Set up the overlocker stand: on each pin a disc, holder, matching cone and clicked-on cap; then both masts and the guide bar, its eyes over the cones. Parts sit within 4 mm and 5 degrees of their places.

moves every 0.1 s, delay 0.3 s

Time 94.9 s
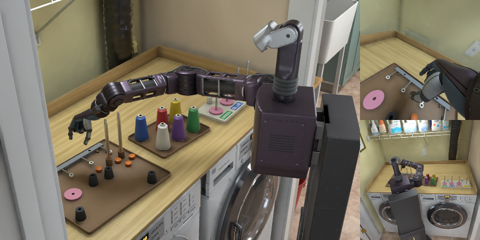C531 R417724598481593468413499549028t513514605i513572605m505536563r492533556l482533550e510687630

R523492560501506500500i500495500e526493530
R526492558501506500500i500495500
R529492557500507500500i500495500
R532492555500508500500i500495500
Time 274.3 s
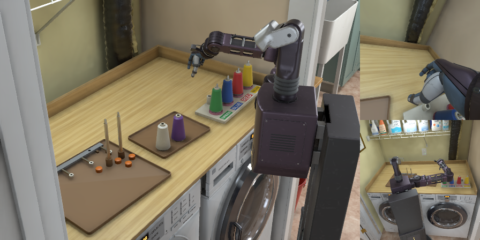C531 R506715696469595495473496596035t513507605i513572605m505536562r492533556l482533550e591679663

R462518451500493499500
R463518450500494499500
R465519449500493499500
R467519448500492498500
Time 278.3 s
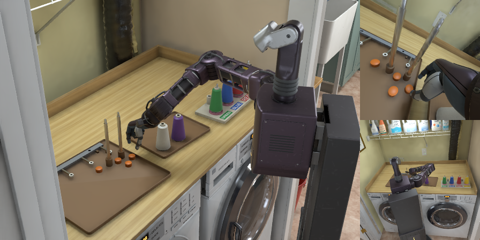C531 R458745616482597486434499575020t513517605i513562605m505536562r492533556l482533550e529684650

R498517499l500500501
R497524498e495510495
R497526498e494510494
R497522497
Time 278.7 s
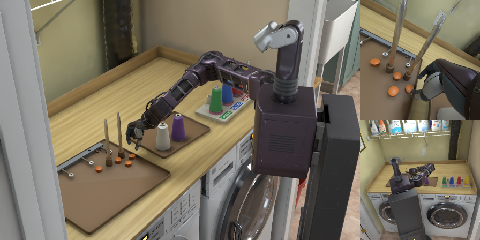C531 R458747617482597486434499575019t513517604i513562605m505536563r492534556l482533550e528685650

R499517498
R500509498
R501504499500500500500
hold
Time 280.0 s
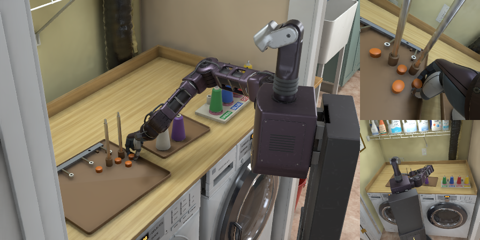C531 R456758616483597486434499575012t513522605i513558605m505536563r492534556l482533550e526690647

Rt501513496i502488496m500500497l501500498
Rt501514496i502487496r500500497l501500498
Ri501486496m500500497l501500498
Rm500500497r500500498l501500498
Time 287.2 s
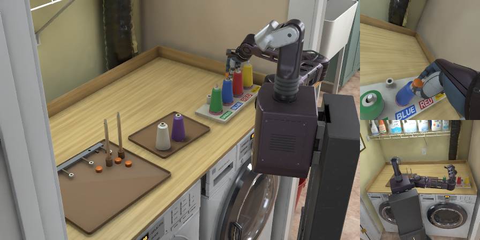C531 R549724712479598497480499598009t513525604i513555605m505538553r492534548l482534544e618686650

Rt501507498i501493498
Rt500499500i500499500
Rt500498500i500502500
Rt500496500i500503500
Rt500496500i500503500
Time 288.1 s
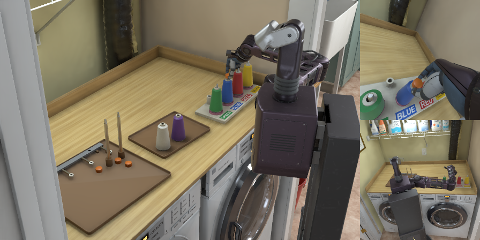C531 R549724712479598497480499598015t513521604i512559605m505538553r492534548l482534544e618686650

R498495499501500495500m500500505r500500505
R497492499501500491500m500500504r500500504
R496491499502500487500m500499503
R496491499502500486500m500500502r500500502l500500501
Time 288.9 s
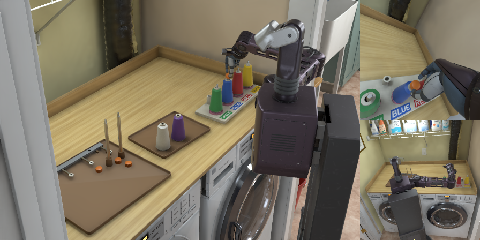C531 R549721712493600499480500598018t512518604i512561605m506536561r492534554l482533548e614683653

hold
hold
Rt500511500i501489500
hold
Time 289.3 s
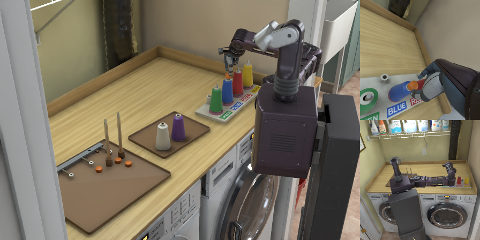C531 R549720712500600499480500598018t512518604i512561605m506537562r492534555l482533550e612680654

Rt500511500i501489500
Rt501509497i501491497l500500499
Rt500502500i500497500l501500500
Rt501509497i502490497l500500499
Rt502521490i504478489m500500497r500500498l500500498
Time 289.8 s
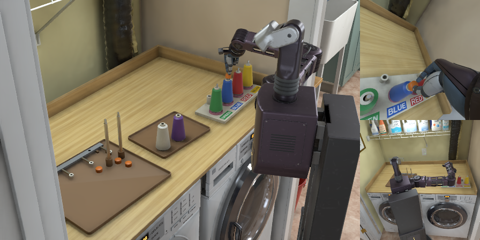C531 R548720712499600499480500598000t513531604i514548605m506537562r492534555l482533550e612680654

Rt500502499i500497499m499500500r499500500l499500500
Rt501505499i501495498m500500497r500500498l500500498
Rt501495501i499504501m500500502r500500501l500500501
R499501499t501498501i500502501m501500500r500501500l501500500
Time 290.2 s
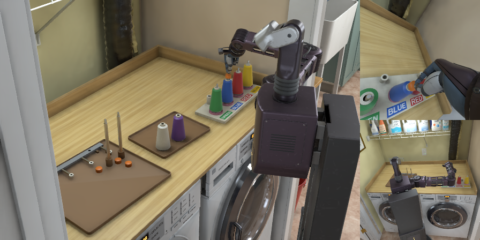C531 R548720712499600499480500598000t512534602i514543604m505537561r492534554l482533549e612680654

R499504499t500499500i499501500m500500499r500501499l500500499
R499508499t501509497i501491497e500494501
R499510499t502519492i503481491m500500497r500500498l500500498e500493501
R500509498t503520491i504481490m500500497r500500498l501501498e500494499
R500510497t501512495i502488494r500500498e500498500
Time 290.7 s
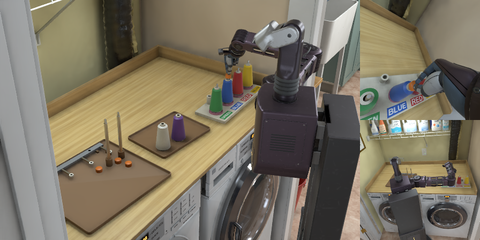C531 R548721712499600500480500598000t513533603i514545604m506537560r492534553l482533548e612680654

R500509498t502510496i502488495m500500497r500500498l501501498
R500506498t502508497i501490496r500500498l500500498
R499502499i498492496m500500498r500500498l500500498
R500496500t502507498i497495498m500500498r500500498
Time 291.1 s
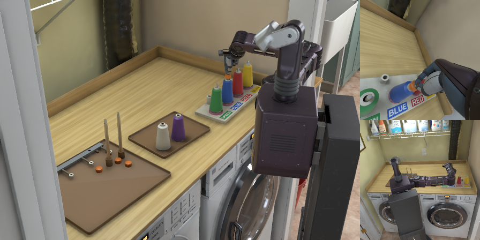C531 R548721712499600501480499598000t512537602i518542603m505537556r492534551l483534546e612678654

R501493500t502505498i498496498r500501498l500501499
Rt502504499i499497499m500501498
Rt501495502i499505502m500499506r500499505l500499505
Rm500499507
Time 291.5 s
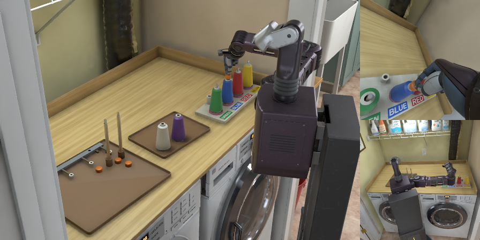C531 R548720712499600499480500598000t511536603i514543604m506537554r492535548l482534544e612677654

Ri499504501l500499504
Rt501493501i499506500r500499502
Rt500488500i499512499m500500502r500500502l500500501
Rt500489500
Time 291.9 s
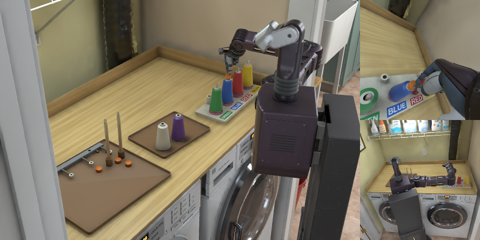C531 R549720712499600500480500598000t512531604i513547606m506536559r492534553l482533548e613677654

Ri500508500m500500502l500500501
Rl500500501
hold
R499500499r500500501
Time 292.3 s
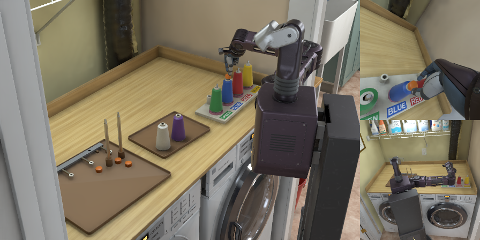C531 R549720712499600499480500598015t512520605i513559605m506536562r492533555l482533549e613677654

R499504499
R499508499
R499511499
R499511499
hold
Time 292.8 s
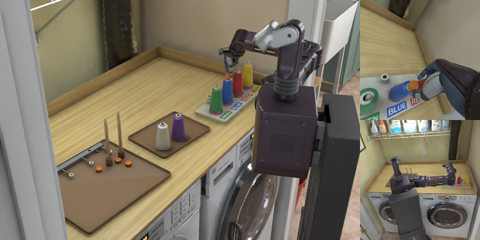C531 R549721712499600499480500598016t512519605i513560605m506536562r492533556l482533550e612677654

R499503498
hold
hold
hold
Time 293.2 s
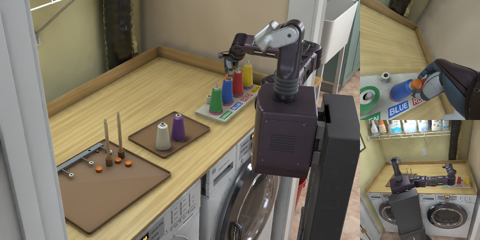C531 R549724712499600500480500598016t512519605i513560605m506536562r492534556l482533550e612677654

Rt501506500i500495500
hold
Rt501506500i500495500
Rt500505500i500499500
Rt500503499i500496499m500500499r500500499
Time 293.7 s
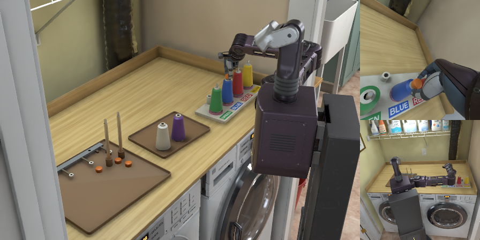C531 R549724712499600500480500598011t513523605i513557606m506536562r492534556l482533550e612677654

Rt500502499m500500498r500500498l501500499
R499498499t500503499i501493499l501500498
R499496499t500504499m500500498r500500498
R499495499
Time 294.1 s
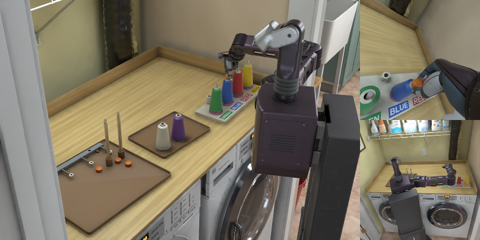C531 R549724712499600500480500598010t513524605i513557606m506536561r492534555l482533550e612677654

hold
hold
hold
hold
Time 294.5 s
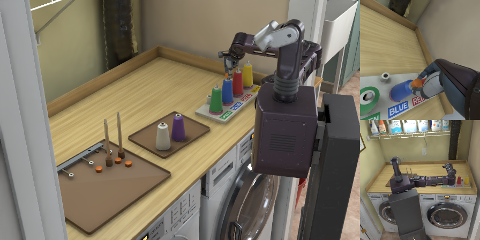C531 R548723712499600500480500598009t513524605i513556606m506536560r492533553l483533548e612677654

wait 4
R499502498
R499504498
hold
hold
hold
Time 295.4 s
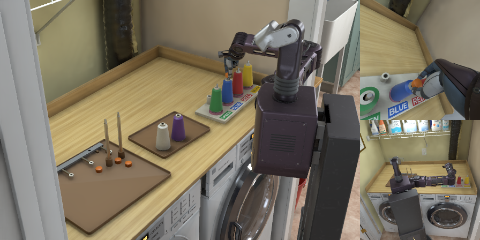C531 R548723712499600500480500598009t513524605i513556606m506536560r492533553l483533548e612677654

R499500499t501503499i500496499
Rt500501500i500499500
Rt500499500i500501500
Rt500497500i500503500
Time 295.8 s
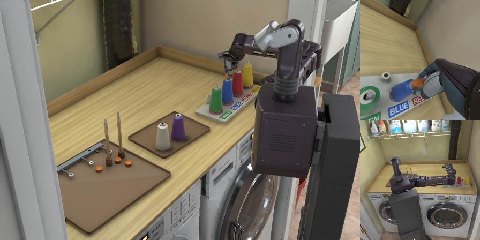C531 R548724712499600500480500598009t512524605i513556606m506536560r492533553l483533548e612677654

Rt500495500i500505500
Rt500494500i500506500m500500501r500500501l500500501
Rt500496500i500503500m500500502
Ri500501499r500500502l500500502
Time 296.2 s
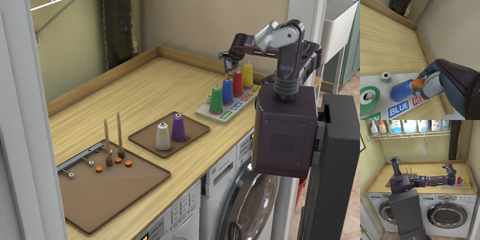C531 R548724712499600500480500598012t512522605i513558606m506536560r492533553l483533548e612677654

Ri500499499m500500502
hold
R499499499
R499495499
R499490499
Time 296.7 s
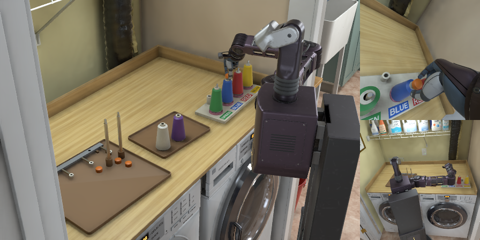C531 R548724712499600500480500598019t512517605i513561605m506536562r492533555l482533550e612677654

R499487498
R500488498
R500492499
hold
R499499499
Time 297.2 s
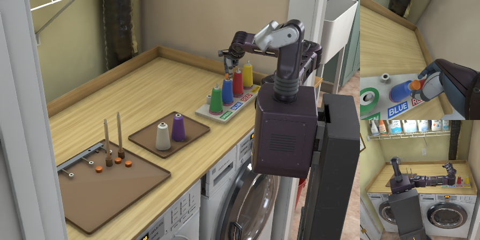C531 R548721712499600500480500598019t512517605i513561605m506536562r492533555l482533550e612677654

hold
hold
Ri500502501
Rt500494501i501508502m499501510
Rt500484501i503515501m498508527
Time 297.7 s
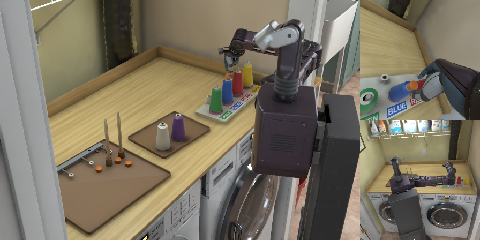C531 R548719712499600500480500598019t512517605i513561605m506536562r492533555l482533550e612677654

Rt500476499i504522499m499532539
Rt501478497i505520497m500551531
Ri505512497m501540515
Rt500494499i503505499m502524502
Rt500498500m501510500
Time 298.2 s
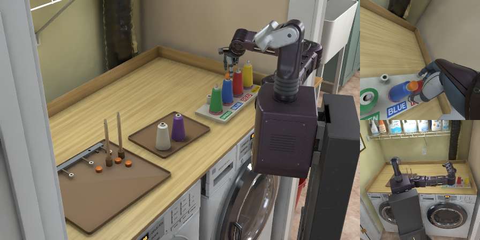C531 R548720712499600500480500598056t512499605i516581606m504553598r492533555l482533550e612677654

hold
hold
Rt500512501i500485501m500488500
hold
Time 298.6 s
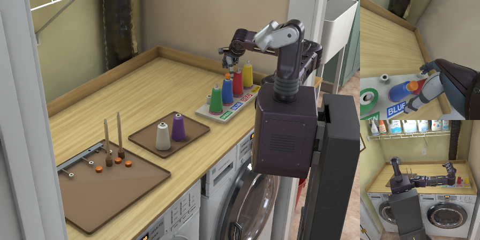C531 R548720712499600500480500598081t513489603i520589604m505589605r492533555l482533550e612677654

Rt500514500i500488500m500489499
Rt500511500i500489500m500489500
Rt500514500i500488500m500488500
Rt500514500i500488500m500488500
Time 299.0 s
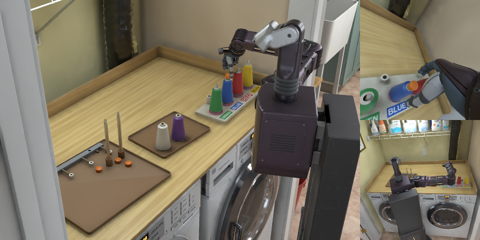C531 R548720712499600500480500598062t513502604i520575605m505578605r492533555l482533550e612677654

Rt500512500i500488500m500488500
Rt500510500i500488500m500488500
Rt500509500i500487500m500488500
Rt500510500i500494500m500488500
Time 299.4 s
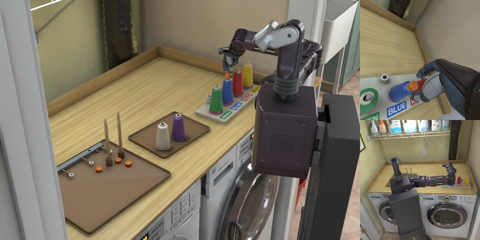C531 R548720712499600500480500598035t513516604i520562605m505565605r492533555l482533550e612677654

Rt500506500i500495500m500494500
Rt500504500m500496500
Rt500503499i500496499m500497499
Rt501512496i499493498m500492497r499501499l500500499
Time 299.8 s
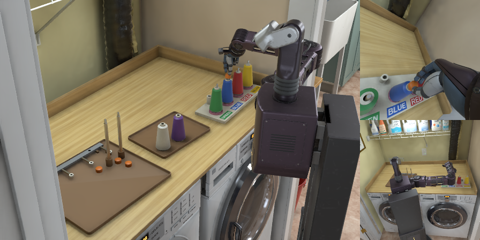C531 R548720712499600500480500598009t513528605i520550606m505550606r492533555l482533550e612677654

Rt500502500i500500499m500499500r499500500l500499500
Ri500502501
R499502499i500503501r500500501l500500501
R499505499m500502500
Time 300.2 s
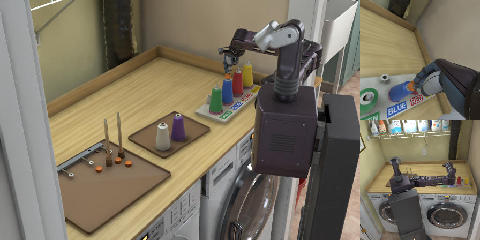C531 R548720712499600500480500598000t513535603i520544604m505544604r491534555l482533549e612677654

R499508499
R499510498
R499512498m500501501
R499515498
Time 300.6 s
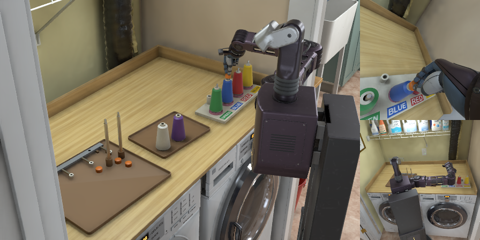C531 R548721712499600500480500598003t513532604i520547605m505547604r491534555l482533550e612677654

R499516499t500499500
R499516499i501500500m500501502
R499513499t500499500
R499509498498500498500
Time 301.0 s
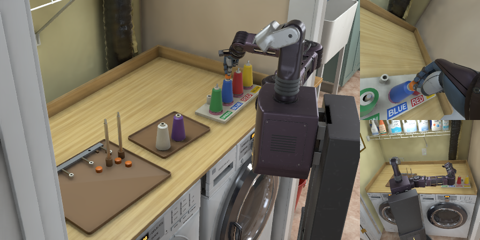C531 R548721712498600501480498598003t513532604i520548605m505547604r492534556l482533550e612677654

R499503498
R499497498m500502503e499503501
R499494498t500499501i500501500
R499494497t500500501m500503503
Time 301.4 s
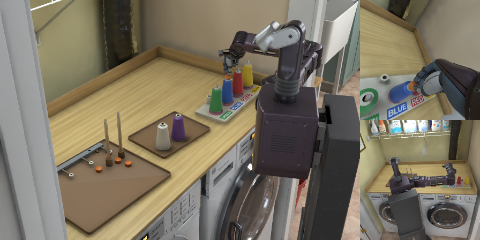C531 R548721712499600501480499598003t513531604i520547605m505547604r492534556l482533550e612677654

Rm500501500
Rt500501499m500499498
R499499499
Rt500495499i500504500m500504499
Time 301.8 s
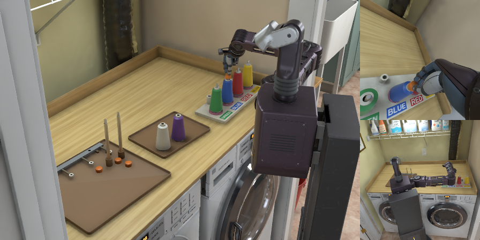C531 R548720712500600500480500598006t512530605i520548605m505549607r492534556l482533550e612677654

Rt500488500i500512500m500512500
Ri500511500
hold
hold
hold
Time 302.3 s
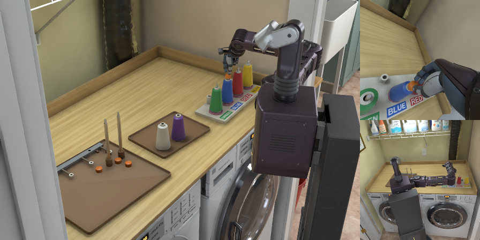C531 R548720712500600500480500598018t513524604i520555605m505555605r492534556l482533550e612677654

R499501499
R499504499
R499509499
R499511499
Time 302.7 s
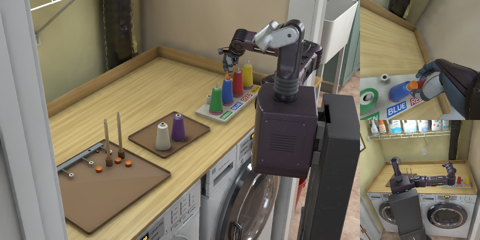C531 R548720712500600500480500598028t513519604i520560605m505560605r492534556l482533550e612677654

R499511498
R499507498
hold
hold
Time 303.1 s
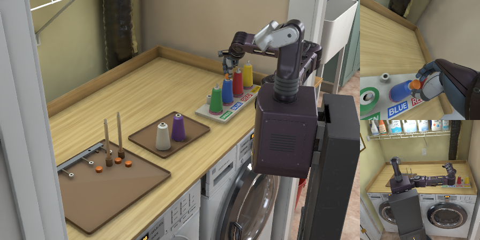C531 R548723712500600500480500598028t513519604i520560605m505560605r492534556l482533550e612677654

hold
Rt500505500i500496500m500495500
hold
Rt500505500i500496500m500495500
Rt500504500i500496500m500500499
Rt500499500i500495500
